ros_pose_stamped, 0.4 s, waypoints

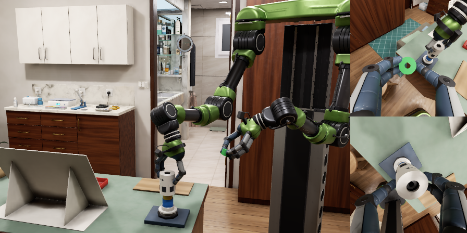R 668 -248 964, -1 -20 -98, -5 -98 20, 50, tips 0 -31 144, 12 36 146, -12 35 146. L 594 -50 1081, 70 -35 -62, -45 -89 0, 24, tips 0 20 144, 12 -20 146, -12 -21 146. Base. Camera 1543 442 1399, -78 -59 -18, -60 80 1
right_pose: {position: {x: 0.6683, y: -0.2477, z: 0.9644}, orientation: {x: 0.994, y: -0.026, z: -0.005, w: 0.103}}
right_gripper: {position: 0.0498}
right_thumb: {thumb_x: 0.0000, thumb_y: -0.0313, thumb_z: 0.1439}
right_index: {index_x: 0.0115, index_y: 0.0363, index_z: 0.1463}
right_middle: {middle_x: -0.0115, middle_y: 0.0350, middle_z: 0.1464}
left_pose: {position: {x: 0.5943, y: -0.0498, z: 1.0814}, orientation: {x: 0.875, y: -0.207, z: 0.426, w: 0.101}}
left_gripper: {position: 0.0236}
left_thumb: {thumb_x: 0.0000, thumb_y: 0.0202, thumb_z: 0.1443}
left_index: {index_x: 0.0115, index_y: -0.0204, index_z: 0.1461}
left_middle: {middle_x: -0.0115, middle_y: -0.0206, middle_z: 0.1463}
base: {forward: 0.0000, left: 0.0000, turn_left: 0.000}

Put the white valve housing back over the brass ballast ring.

right_pose: {position: {x: 0.6666, y: -0.2467, z: 0.9526}, orientation: {x: 0.994, y: -0.026, z: -0.002, w: 0.108}}
right_gripper: {position: 0.0352}
right_thumb: {thumb_x: 0.0000, thumb_y: -0.0034, thumb_z: 0.1342}
right_index: {index_x: 0.0115, index_y: 0.0089, index_z: 0.1394}
right_middle: {middle_x: -0.0115, middle_y: 0.0090, middle_z: 0.1396}
left_pose: {position: {x: 0.5942, y: -0.0498, z: 1.0814}, orientation: {x: 0.875, y: -0.207, z: 0.425, w: 0.101}}
left_gripper: {position: 0.0090}
left_thumb: {thumb_x: 0.0000, thumb_y: -0.0059, thumb_z: 0.1320}
left_index: {index_x: 0.0115, index_y: 0.0027, index_z: 0.1370}
left_middle: {middle_x: -0.0115, middle_y: 0.0033, middle_z: 0.1364}
base: {forward: 0.0001, left: -0.0001, turn_left: -0.001}
